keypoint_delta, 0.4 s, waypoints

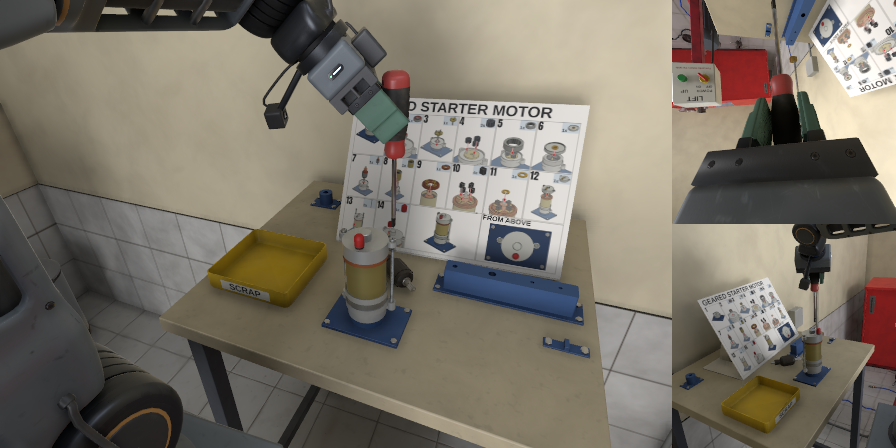R 53 145 476, 66 75 -3, 2 2 100, 33. Base. Camera 471, -3 51 86, 100 6 0

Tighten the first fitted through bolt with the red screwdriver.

R498515499502501533500500468 B500500500
